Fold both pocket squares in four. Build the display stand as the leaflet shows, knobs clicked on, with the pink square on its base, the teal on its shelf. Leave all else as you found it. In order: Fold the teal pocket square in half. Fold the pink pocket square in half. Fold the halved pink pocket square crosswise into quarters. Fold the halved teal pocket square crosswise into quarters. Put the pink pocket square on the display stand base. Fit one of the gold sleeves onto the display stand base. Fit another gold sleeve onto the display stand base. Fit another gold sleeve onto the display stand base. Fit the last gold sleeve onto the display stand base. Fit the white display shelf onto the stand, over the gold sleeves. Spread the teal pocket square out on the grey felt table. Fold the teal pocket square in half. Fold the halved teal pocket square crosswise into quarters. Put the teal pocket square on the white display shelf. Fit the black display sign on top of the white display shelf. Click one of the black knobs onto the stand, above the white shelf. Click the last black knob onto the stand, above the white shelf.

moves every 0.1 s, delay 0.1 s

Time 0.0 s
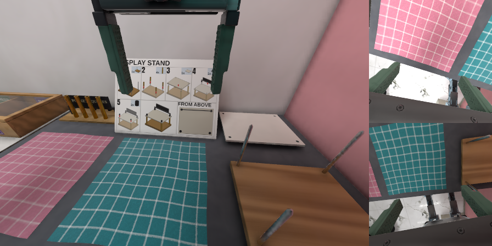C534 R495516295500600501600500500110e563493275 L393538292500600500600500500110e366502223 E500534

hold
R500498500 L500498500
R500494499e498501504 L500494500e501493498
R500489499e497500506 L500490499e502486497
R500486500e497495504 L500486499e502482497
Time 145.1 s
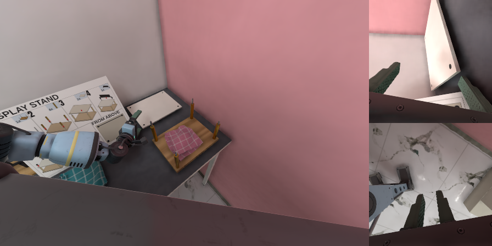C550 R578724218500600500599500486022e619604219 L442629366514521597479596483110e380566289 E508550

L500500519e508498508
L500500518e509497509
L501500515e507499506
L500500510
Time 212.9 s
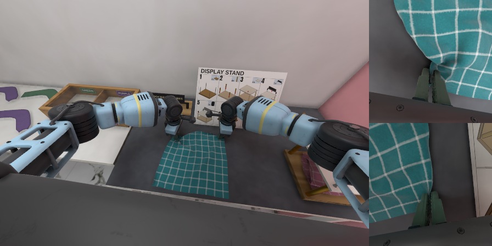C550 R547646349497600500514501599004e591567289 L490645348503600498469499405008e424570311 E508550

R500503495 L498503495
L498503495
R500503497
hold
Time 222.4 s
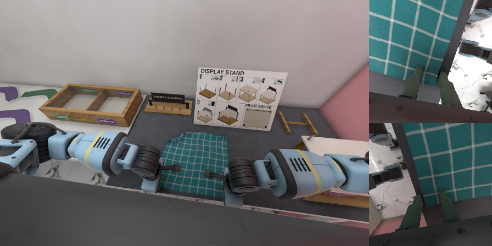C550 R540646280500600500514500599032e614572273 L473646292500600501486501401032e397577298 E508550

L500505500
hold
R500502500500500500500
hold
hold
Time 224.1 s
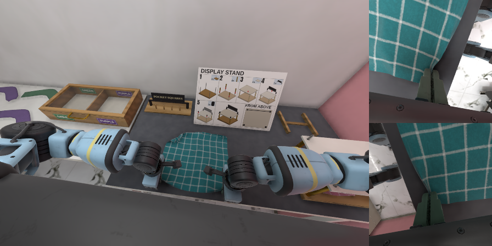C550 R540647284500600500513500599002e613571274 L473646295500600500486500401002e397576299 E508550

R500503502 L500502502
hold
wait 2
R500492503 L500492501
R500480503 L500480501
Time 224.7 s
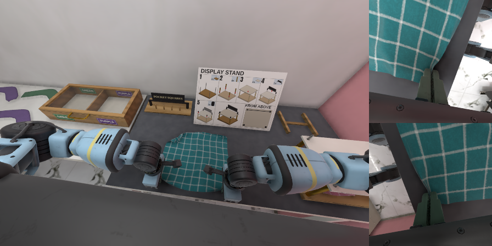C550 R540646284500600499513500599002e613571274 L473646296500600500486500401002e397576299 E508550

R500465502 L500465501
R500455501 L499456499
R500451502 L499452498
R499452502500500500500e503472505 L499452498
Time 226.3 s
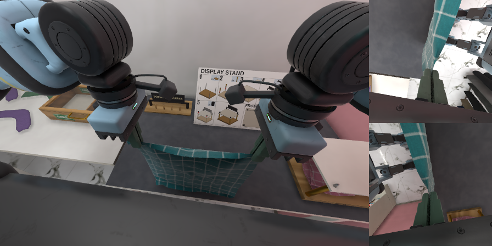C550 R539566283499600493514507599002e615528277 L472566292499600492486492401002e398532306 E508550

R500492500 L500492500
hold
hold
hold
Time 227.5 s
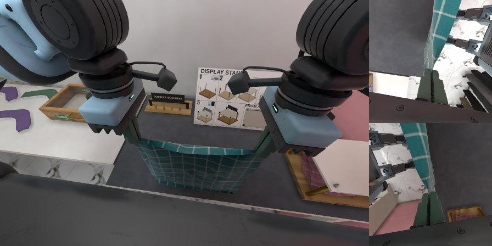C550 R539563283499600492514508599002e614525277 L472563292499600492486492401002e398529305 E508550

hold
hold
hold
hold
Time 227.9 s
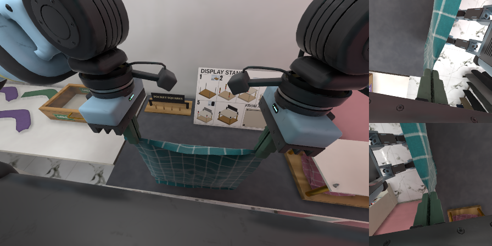C550 R539563283499600492514508599002e614525277 L472563292499600492486492401002e398529305 E508550

hold
hold
hold
hold
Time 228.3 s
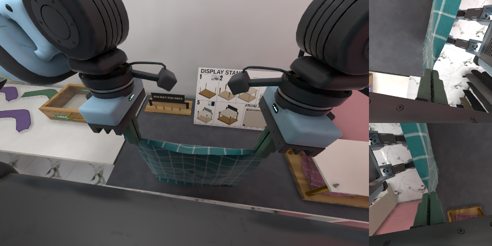C550 R539563283499600492514508599002e614525277 L472563292499600492486492401002e398529305 E508550

hold
hold
hold
hold
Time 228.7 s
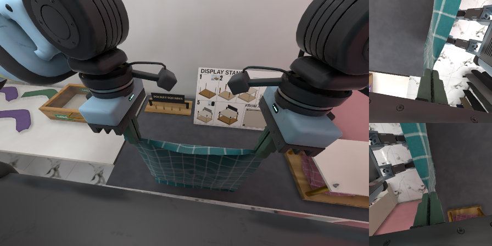C550 R539563283499600492514508599002e614525277 L472563292499600492486492401002e398529305 E508550

hold
hold
hold
hold
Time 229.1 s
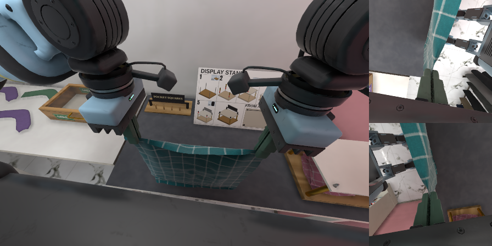C550 R539563283499600492514508599002e614525277 L472563292499600492486492401002e398529305 E508550

hold
hold
R502505511 L502505511
R503511523501500500500 L504511524501500499500
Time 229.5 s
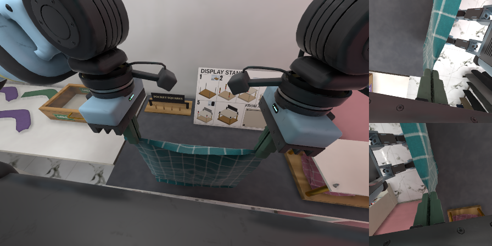C550 R539563283499600492514508599002e614525277 L472563293499600492486492401002e398529305 E508550

R505517534502499500500 L505516535502500499500
R505519540502499500500 L505518540503500500500
R505522541502500500500 L506522541503501500500
R505524540503500500500e496512505 L506524541
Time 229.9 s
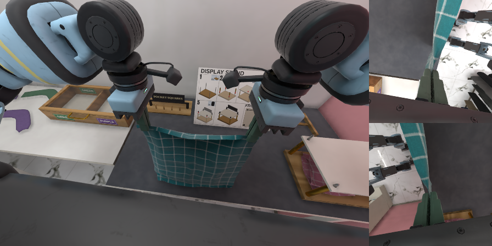C550 R541571299499600494514506599002e614531278 L474571308499600495486494401002e399534307 E508550

R505525539e496511505 L505525540502500499500e505511503
R505527539502500500500 L505527539503500499500
R505529538502500500500 L505529538
R505530537502500500500 L506530537502500500500
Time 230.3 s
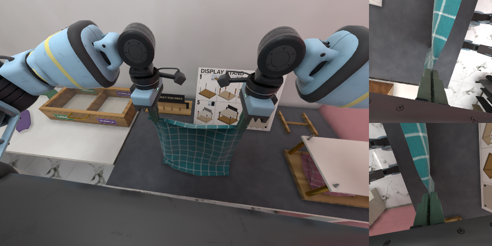C550 R544582316499600497514503599002e612537281 L477582325500600497485497401002e402540308 E508550

R504529537502500500500 L506530537
R504529537 L505529537502500499500
R504529537 L505529538
R504529537501500500500e485510509 L505529538e518509506
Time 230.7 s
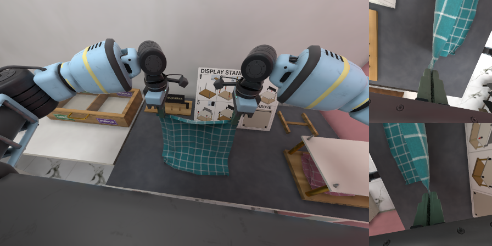C550 R546595332500600498513502599002e607544285 L479595341500600498485499401002e407547311 E508550

R504529537 L506529537501500500500
R505529538 L506528538
R504529537 L506528538
R504527536 L505527537
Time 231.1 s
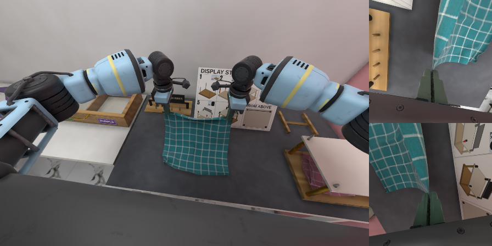C550 R549608348500600499513501599002e599549289 L481608358500600499485499401002e416552313 E508550

R503521528 L504521528
R502514519 L503513519502499500500
R500506509 L502505509
hold
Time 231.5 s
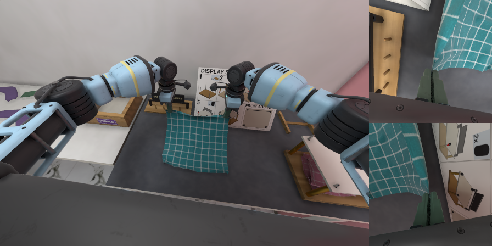C550 R550616359500600499513501599002e589554293 L483616368500600499486499401002e427556314 E508550

hold
hold
hold
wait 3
R499500490 L499501490499500500500
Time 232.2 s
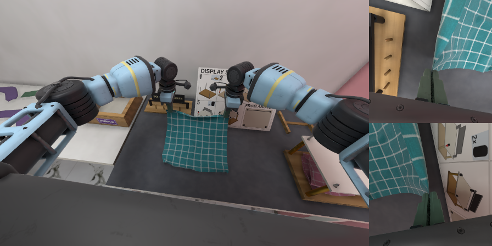C550 R550616359500600500513500599002e588554293 L483616369500600500486500401002e427556314 E508550

R497501478499500501500 L498502478
R496503466498501501500e524500490 L496504465498500500500e475501496
R495506458497501500500e526501488 L495506456497500500500
R495511455497500500500e523506487 L494511453496500500500
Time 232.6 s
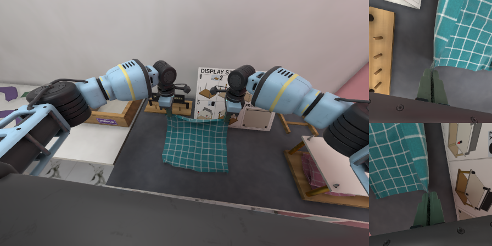C550 R549617351499600498514502599002e595555290 L482617360500600499486499401002e420557313 E508550

R495517456496500500500e519510488 L494517454495500501500
R494520458496500501500e516511489 L494520456495500501500
R494524458495500501500e513514490 L494524456495500501500
R495525460496500501500e511514490 L494524458496500500500
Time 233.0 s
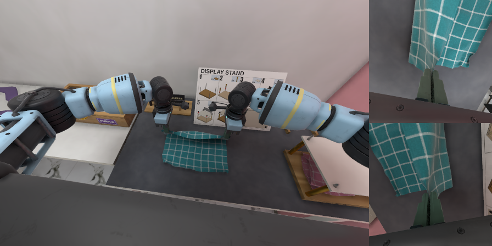C550 R546624331499600493514507599002e604558285 L479624340499600493486493401002e410560310 E508550

R495527462496500500500 L494527460496500500500
R495530465497500500500 L495531463497500500500
R496532469498500500500 L496532467498500500500
R497527476498500501500 L497527475498500500500
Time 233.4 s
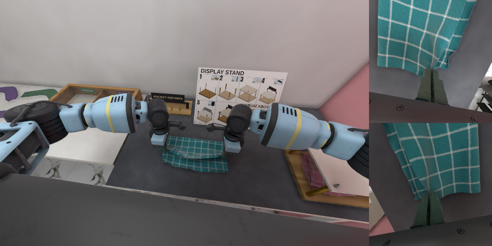C550 R544635314498599488514512598002e608565280 L477636323499599488486488402002e405567306 E508550

R497519484 L498518484
R499509492 L499509492499500500500
R500503498
R500500501
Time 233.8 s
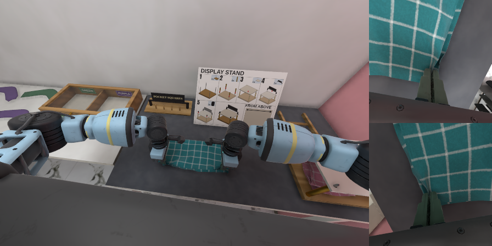C550 R543644306497599486514514598002e609570278 L476644315499599486486486402002e403572303 E508550

hold
hold
R500500500500500500514 L500500500500500500514
hold
hold
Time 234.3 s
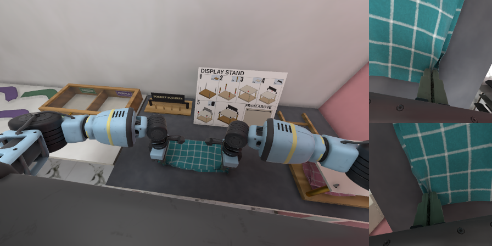C550 R543644306497599486514514598008e609570278 L476644315499599486486486402002e403572303 E508550

hold
hold
hold
R500500500499500500500
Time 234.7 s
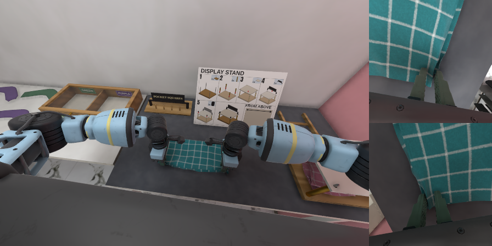C550 R543644306497599486514514598016e609570278 L476644315499599486486486402016e403572303 E508550

R499499496496500500500 L499499496496500501500
R498498491492500501500 L499498492491500502500
R498497489489500502500 L499498489488500502500
R499497488487500502500 L498498488488500501500
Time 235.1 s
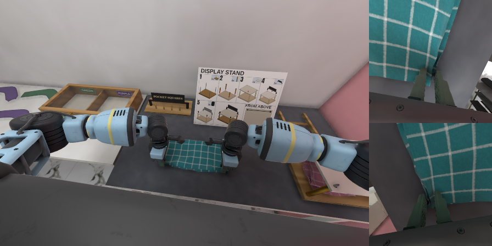C550 R542644304497598480514520597016e608570278 L475644313497598480487480403016e404573304 E508550

R499498487487500502500 L498497487488500501500
R498496488488500501500 L499495489488500502500
R499485496492500501500e497493504 L500485497492501501500e504493504
R501474506498501500504 L503474504498499500504e501486506
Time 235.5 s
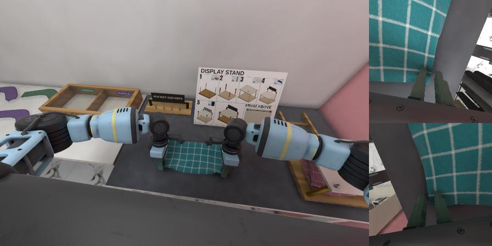C550 R542642299494592462513538591016e607572279 L475642308495592462487462408016e406574304 E508550

R504471517504508497500 L514470505504491500500e502486506
R505476523507515495506 L526475501507483501508
R506484526509520494500 L533483498510479500500
R506494525510522494505 L535495494511476500506
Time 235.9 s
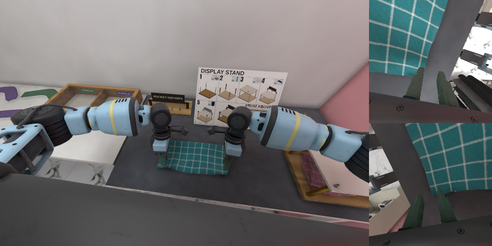C550 R543631306493594466525534590026e608565280 L481631309499594465499465406025e407568306 E508550

R506499525511523494500 L536499493511475500500
R506499524511523494505 L536499493511476500505
R506500523510523494500 L536499493511476500500
R506500521508524494504e499494502 L535499493511475500506
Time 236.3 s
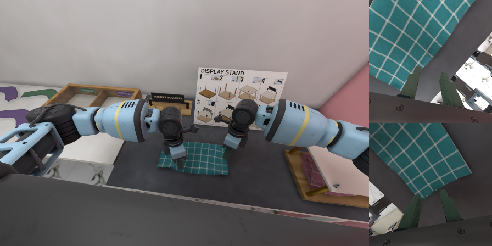C550 R546629316493598484557517580036e610563280 L496629306509598484533481408036e414570308 E508550

R506500520507525495500 L535499493511475500500
R506501519505524496504 L534500493511475501505e537504504
R504502516504525498500 L534500493510475501500e542504502
R503501514503526499503 L535499495511475500504
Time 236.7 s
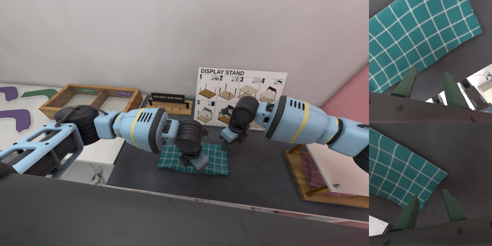C550 R548630325497600496584505555044e609561281 L512629303511599505566496425047e429573310 E508550

R503501513501526500500 L537500496511475500500
R503503512500525501503 L539501499510475500500
R503502511500525502500 L543502504509475499500
R502502510500525502500 L546504507508476498500
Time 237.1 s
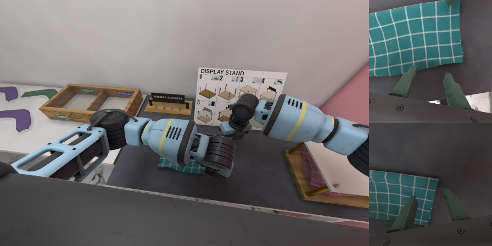C550 R550631331497600500598503518050e608563281 L528629302506597524589506455051e450576308 E508550

R502502508499520501500 L539503508506480498500e544500485
R501501506500514501500 L528502507504486498500
R500500503500507501500 L514502505502493499500
R500500501500502500503 L504501502
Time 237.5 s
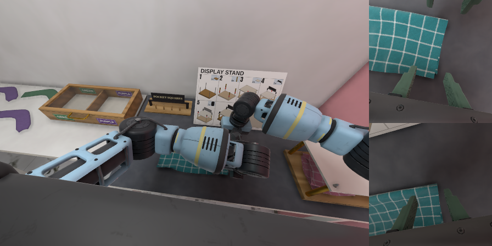C550 R550631335494600500599506488050e607565281 L545630304499594534599507484051e469576302 E508550

hold
L500500500
hold
hold
R499509496500500500492e501501499 L499509500502500499494
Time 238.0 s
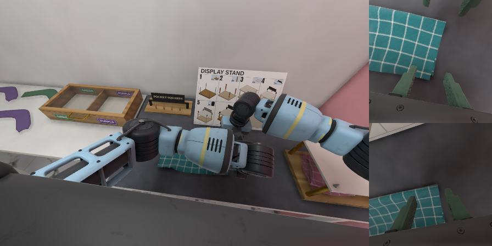C550 R550631335494600501599506486053e607565281 L546630305499594534599507486051e471577301 E508550

R498517493500500500485 L497517499505500499487
R498521491 L497520498506501499500
R498519492 L498518499505501499500
R499512495 L498512499503500499500
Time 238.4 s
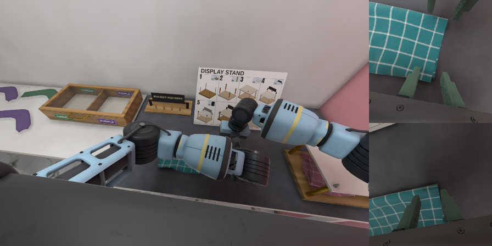C550 R550637333494600500599506486038e607567280 L546636305500592540599506486038e470579300 E508550

hold
hold
hold
R500501500500499500497 L500501500500500500497
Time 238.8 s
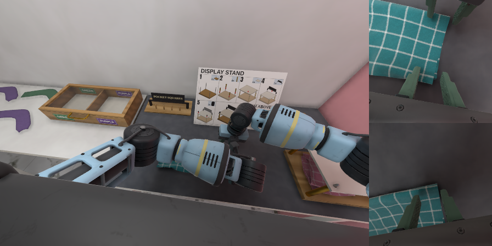C550 R550640331494600501599506486038e607569280 L545639304501591542599506486038e469581299 E508550

R500507500 L500507501
R500514500 L500513502
R500516501 L500514501
R500514501 L500513501
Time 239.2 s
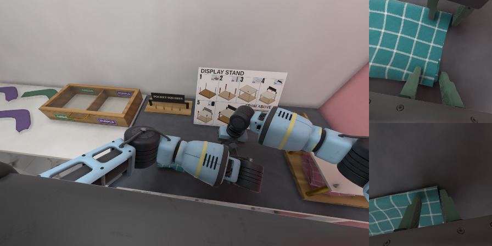C550 R550644331494600500599506487035e607570279 L545643305501591542599506486035e469582298 E508550

R500511500 L500510502
R500508500 L500509502
L500508501
R500507500 L500506500
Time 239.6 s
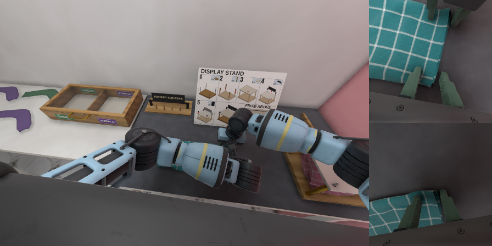C550 R550647333495600501599505487035e606572280 L546645306501590543599505486035e470584298 E508550

hold
R500506500
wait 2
R499505500500500502495 L499505500499500501495
R498504500 L498505500
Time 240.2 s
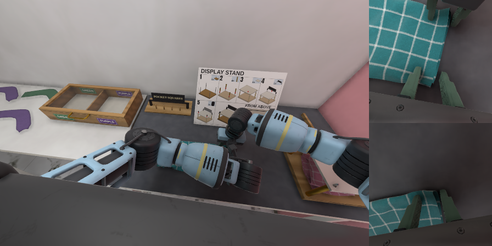C550 R550647332496600501599505487035e606572280 L545644305501590543599506486035e470584298 E508550

R496503500500500502489 L496504500499500500489
R493502501 L494504500
R491502501500500502490 L494503501499500500494
R492501501500500502490 L493503501
